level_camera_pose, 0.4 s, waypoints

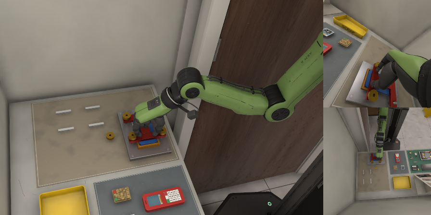R 44 825 626, -1 100 0, -99 -1 -15, 20, tips 15 21 124, 15 67 125, 6 44 74, -10 40 66. Base. Camera 1706, 8 74 66, 99 -11 0
R511706407499600500401499485020t500500500i500500500m500500500r500500500 B500500500

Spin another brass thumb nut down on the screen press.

R508707401500600500402500480022i500505501 B500500501
